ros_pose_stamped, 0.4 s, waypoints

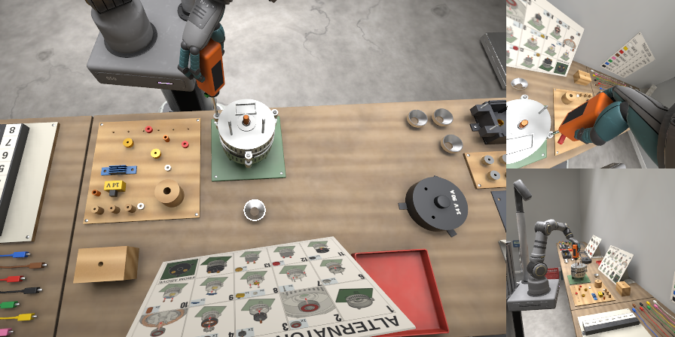R 312 293 286, -1 0 -100, 80 -60 -1, 36, tips 12 14 104, 19 62 105, 3 64 105. Base. Camera 642 403 674, -35 -2 -94, -10 100 1
pose: {position: {x: 0.3123, y: 0.2933, z: 0.2862}, orientation: {x: -0.894, y: -0.448, z: 0.003, w: 0.001}}
gripper: {position: 0.0360}
thumb: {thumb_x: 0.0119, thumb_y: 0.0142, thumb_z: 0.1043}
index: {index_x: 0.0191, index_y: 0.0619, index_z: 0.1055}
middle: {middle_x: 0.0034, middle_y: 0.0638, middle_z: 0.1054}
base: {forward: 0.0000, left: 0.0000, turn_left: 0.000}

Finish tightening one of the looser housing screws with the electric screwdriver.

pose: {position: {x: 0.3128, y: 0.2936, z: 0.2907}, orientation: {x: -0.881, y: -0.473, z: 0.005, w: 0.001}}
gripper: {position: 0.0205}
thumb: {thumb_x: 0.0221, thumb_y: 0.0488, thumb_z: 0.0920}
index: {index_x: 0.0167, index_y: 0.0407, index_z: 0.0985}
middle: {middle_x: 0.0033, middle_y: 0.0490, middle_z: 0.1008}
